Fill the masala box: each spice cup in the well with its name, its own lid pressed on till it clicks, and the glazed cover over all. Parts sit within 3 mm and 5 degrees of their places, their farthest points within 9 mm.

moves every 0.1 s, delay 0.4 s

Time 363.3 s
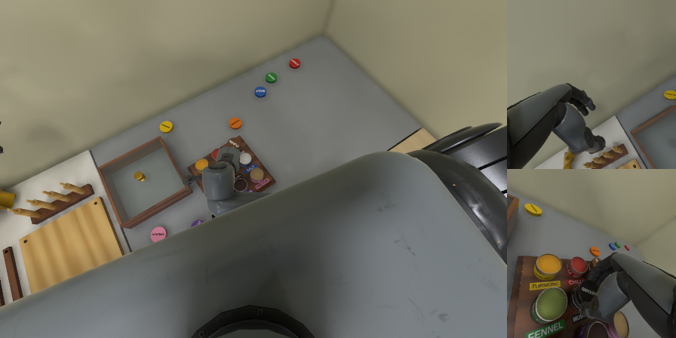C569 R477668317500600502511498599042t517517624i526575625m506576624r486543557e562615273 L366594306501600501555500416053t517488624i527419625m506419625r487459566e379520199 E477569

R501511500
hold
hold
R501507500t503529493i499486497m500486496
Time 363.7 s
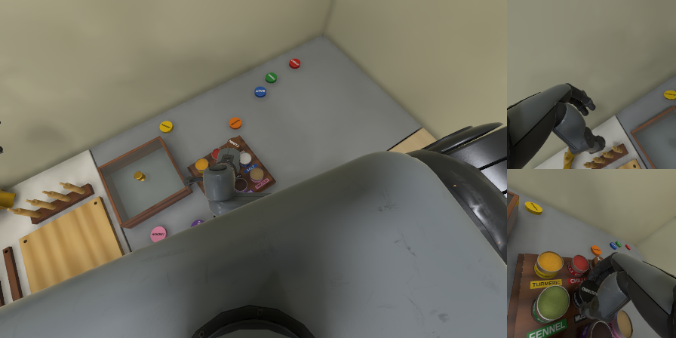C569 R477669317500600503511497599042t516517623i526575625m506576624r486543557e562615274 L366594306501600501555500416053t517488624i527419625m506419625r487459566e379520200 E477569

R501504500t501510499i500495499m500495499
R501502500t500499500i500501500m500501500
R501500500t500499500i500501500m500501500
R501500500t500499500i500502500m500502500
R501498501t500499500
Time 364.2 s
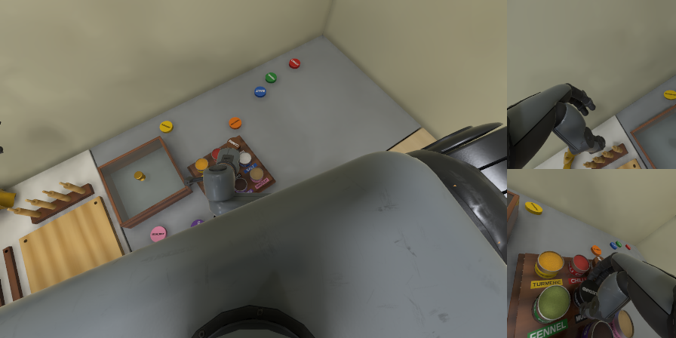C569 R477670317500600503511497599043t516517623i526575625m506576624r486543557e562615273 L366594306501600501555500416053t517488624i527419625m506419625r487459566e379520200 E477569

R501491503t500495500i500505500m500505500r500500501
R503483508t501492499i501508500m500508500r500499505
R507481521t501495500i501506500m500506500
R511483535500501500500t501498500m500502500r500499505
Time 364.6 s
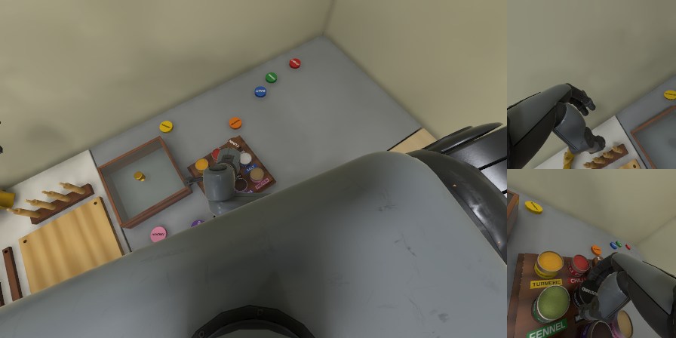C569 R477669317500600502511498599048t516514624i526578625m506578624r486543557e562615273 L366594306501600501555500416053t517488624i527419625m506419625r487459566e379520199 E477569

R513489545r500499505e505494520
R515495549500502500500t500501500r500499504e505493523
R516498551500503500500t500501500r500499503
R516500551r500499502
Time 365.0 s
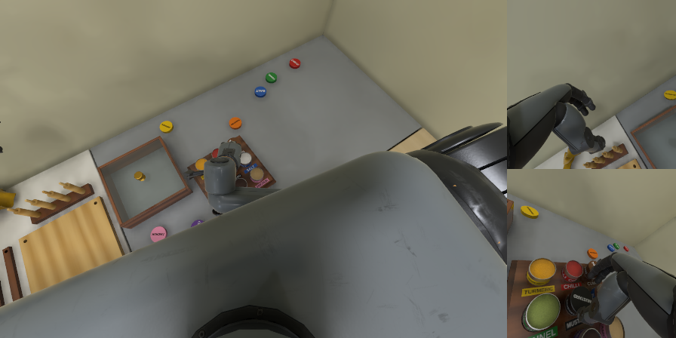C569 R479663324500600503511497599061t517508623i527585625m506585624r487542561e564614276 L366594306501600501555500416053t517488624i527419625m506419625r487459566e379520200 E477569

R516500550500502500500
R515500549500503500500
R515500549500503500500e498491522
R516500550501503500500e498490524
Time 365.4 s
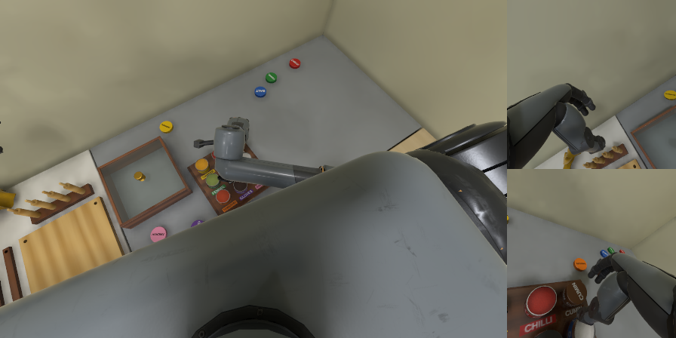C569 R486660345500600502514498599060t517508623i527585625m506584624r487541566e565612285 L366594306501600501555500416053t517488624i527419625m506419625r487459566e379520199 E477569

R516500551501503500500
R516500550500503500500
R515499550
R515500549501502501500
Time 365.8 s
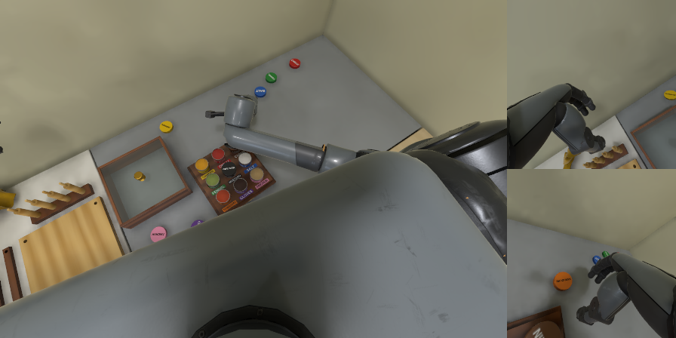C569 R492661364501600502517498598060t517509623i527585625m506584624r487540567e564609292 L366594306501600501555500416053t517488624i527419625m506419625r487459566e379520199 E477569

R515502549501502501500
R515506546500502500500
R512511539500502500500
R509517529
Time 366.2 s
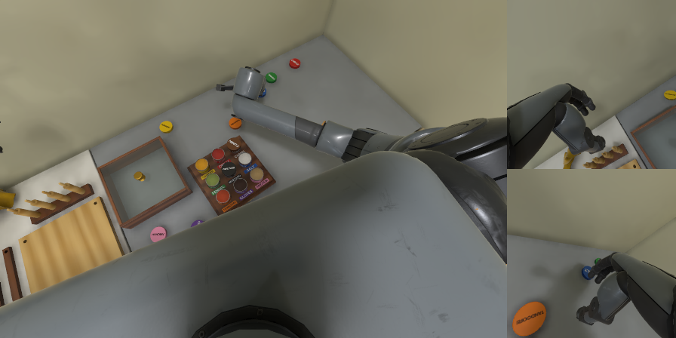C569 R499660389501600502521498598059t517509623i527585625m506584624r487540567e559603304 L366594306501600501555500416053t517488624i527419625m506419625r487459566e379520199 E477569

R505518516
R502516506
R500512500
R500507499
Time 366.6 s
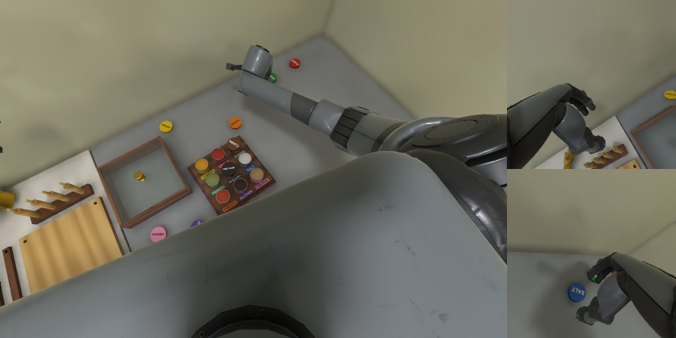C569 R505663406501600501524499597059t517509623i527585625m506584624r487540567e553599311 L366594306501600501555500416053t517488624i527419625m506419625r487459566e379520199 E477569

R499504500501500500500
hold
R500501500
hold
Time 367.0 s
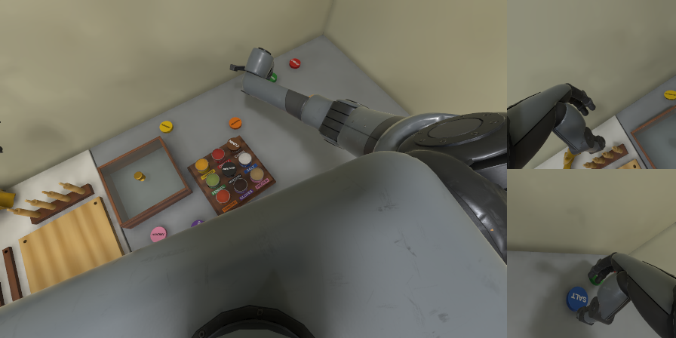C569 R507670411501600502525498597059t517509623i527585625m506584624r487540567e548598313 L366594306501600501555500416053t517488624i527419625m506419625r487459566e379520199 E477569

hold
hold
R500512500
R500524500t500503500i500497500m500497500
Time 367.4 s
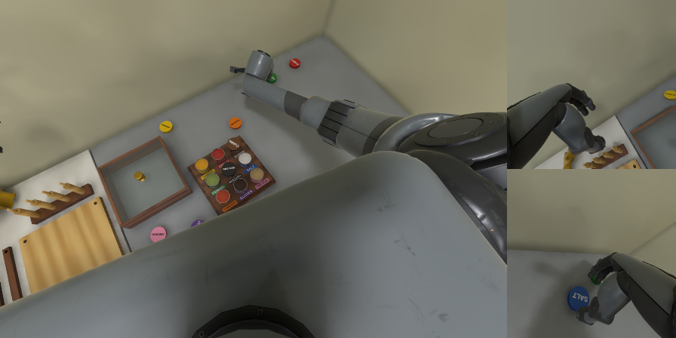C569 R506671411501600502525498597059t517509623i527585625m506584624r487540567e547598313 L366594306501600501555500416053t517488624i527419625m506419625r487459566e379520199 E477569

R499523499t500505500i500495500m500495500
R499515500t500505500i499495500
R500508500t500505500i500495500m500495500
R501505499t500504500i500495500m500495500
Rt500504500i500495500m500495500
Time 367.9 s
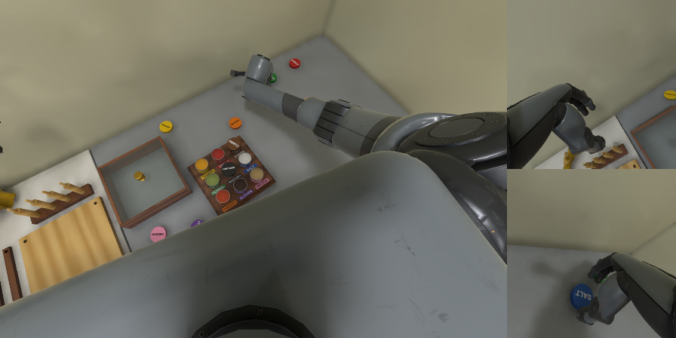C569 R506678411501600502525498597057t517510623i527583625m506583624r487540567e542598314 L366594306501600501555500416053t517488624i527419625m506419625r487459566e379520199 E477569

Rt500499500i500495500m500501500
Rt500502500i500499500m500499500
Rt500508499i500498499m500497499r500500498
Rt501514499i500496500m500494499r500500497
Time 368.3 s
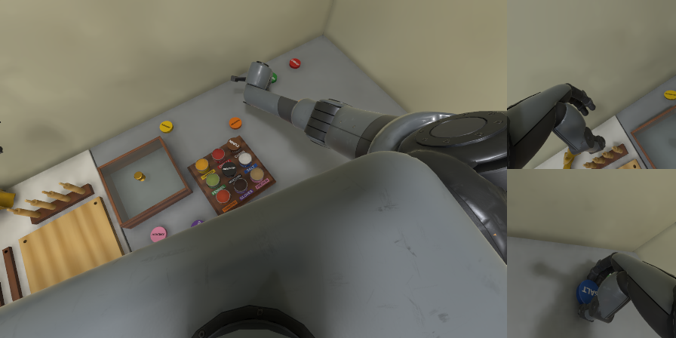C569 R506681411500600502524498597047t517514624i526577625m506577624r487540567e540597314 L366594306501600501555500416053t517488624i527419625m506419625r487459566e379520199 E477569

Rt501514499
R501499500t501514499i500494500m500493499r500500497
R501498501t501514498i499492499m500492499r500500497
R500496501
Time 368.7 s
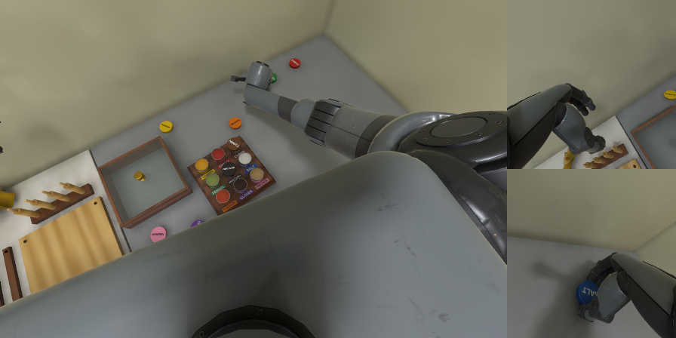C569 R506681411500600502524498597046t517514623i526576624m506577624r487540566e540597314 L366594306501600501555500416053t517488624i527419625m506419625r487459566e379520199 E477569

R500489500m500492498r500500497
R500480499e517500501
R500468498e523500502
R499459496500501500500r500501497e526500499
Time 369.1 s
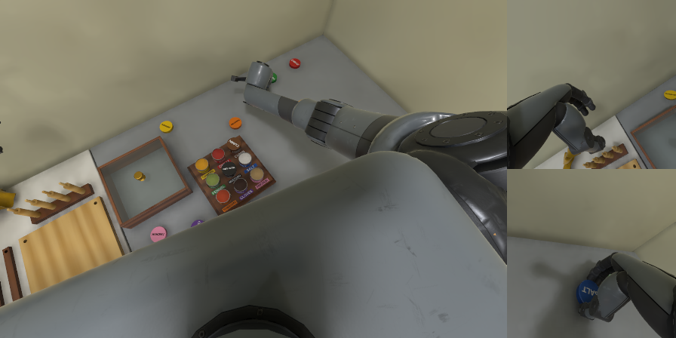C569 R506680411500600502525498597044t517516624i526576625m506577625r487540562e540597314 L366594306501600501555500416053t517488624i527419625m506419625r487459566e379520199 E477569

R498456486
R496459475
R494471462499501500500
R492483453r500502499
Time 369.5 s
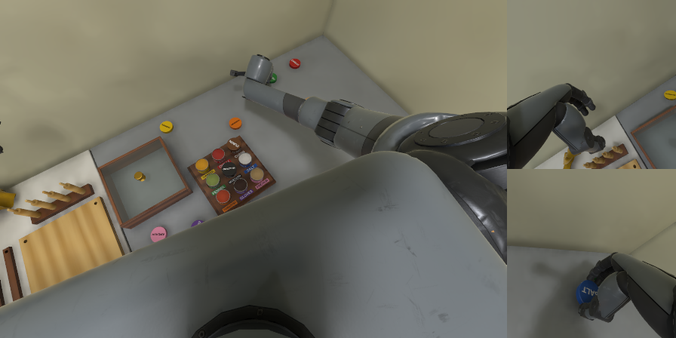C569 R506670411501600503525497597044t517516624i526576625m506576625r487540560e550598313 L366594306501600501555500416053t517488624i527419625m506419625r487459566e379520199 E477569

R491493449500501500500
R491498449500501499500e514512477
R490501448499502499500e511510478
R491501448
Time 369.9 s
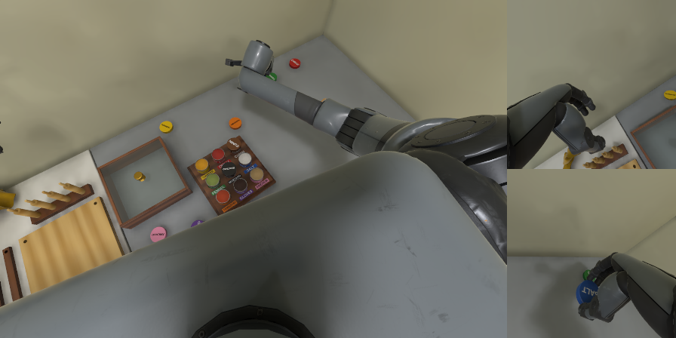C569 R504655398500600502526498597044t517516624i526576625m506576625r487541557e561602306 L366594306501600501555500416053t517488624i527419625m506419625r487459566e379520199 E477569

R491501448
R490501447500501500500
R490501448
R490501449499501500500e503507478
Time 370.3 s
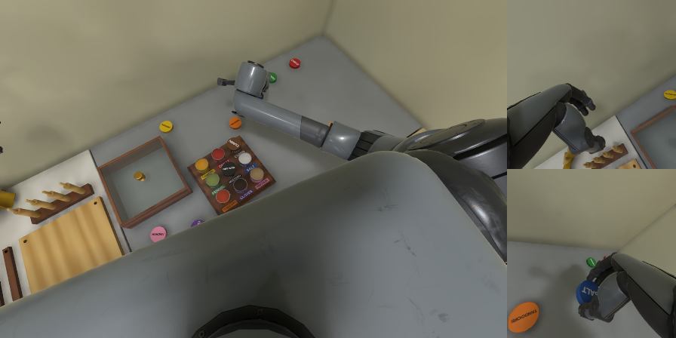C569 R500653375501600503528497596044t517516624i526576625m506576625r486543556e566607295 L366594306501600501555500416053t517488624i527419625m506419625r487459566e379520199 E477569

R490501449499501500500e502506479
R491502451e501506478
R493504457e500505480
R494505464500501499500e499504484
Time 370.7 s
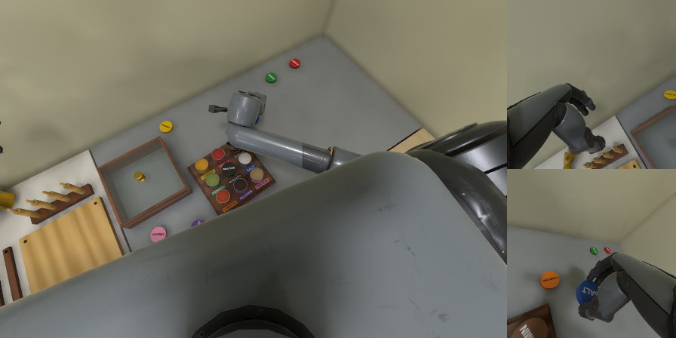C569 R496654353501600503529497596044t517516624i526576625m506576625r486543556e568611284 L366594306501600501555500416053t517488624i527419625m506419625r487459566e379520199 E477569

R495507475
R497509485
R499511494
R500510499
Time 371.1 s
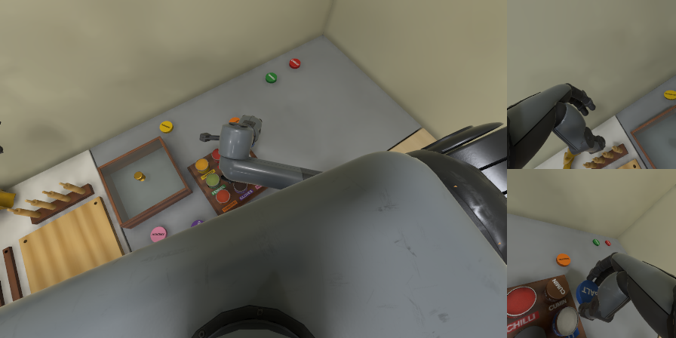C569 R492655333501600503530497595044t517516624i526576625m506576625r486543556e569613276 L366594306501600501555500416053t517488624i527419625m506419625r487459566e379520199 E477569

R500508500
R500505500
R500503500
hold
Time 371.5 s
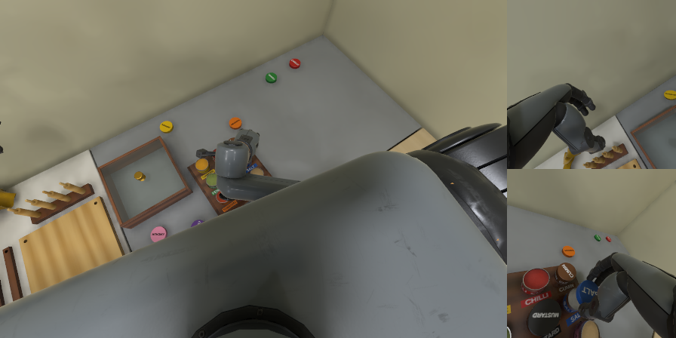C569 R491659327501600503531497595044t517516624i526576625m506576625r486543556e568614273 L366594306501600501555500416053t517488624i527419625m506419625r487459566e379520199 E477569

hold
hold
R499506500t502524495i499488498m500489497r500499501
R498511501t504535490i499482496m500483495
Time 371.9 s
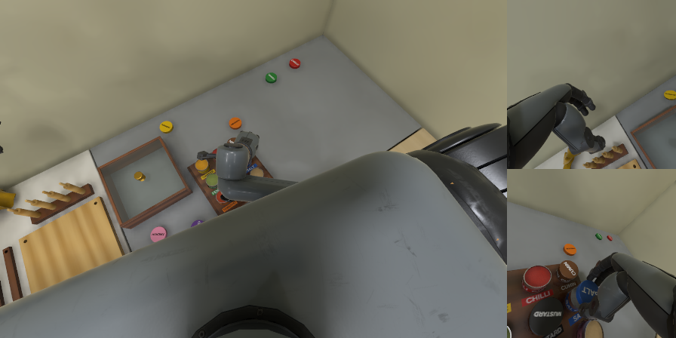C569 R491661327501600502531497595044t517516624i526576625m506576625r486543556e568614273 L366594306501600501555500416053t517488624i527419625m506419625r487459566e379520199 E477569

R499512501t504537489i499481495m500482494
R500511500t504537489i498480495m500480494
R500509500r500501499
R500508500
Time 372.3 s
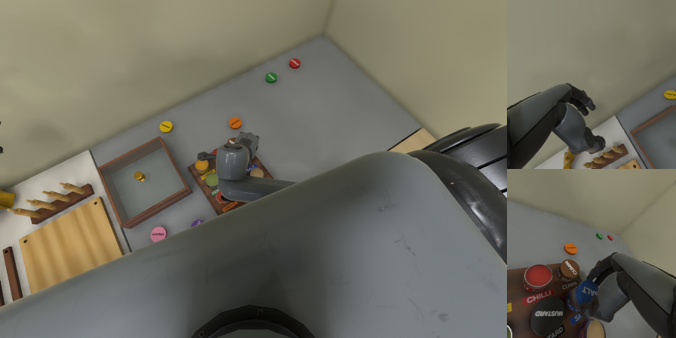C569 R491663327501600502531497595043t517517624i526576625m506576625r487542557e567614273 L366594306501600501555500416053t517488624i527419625m506419625r487459566e379520199 E477569

R500507500
R500507500
R500507500
R501508500
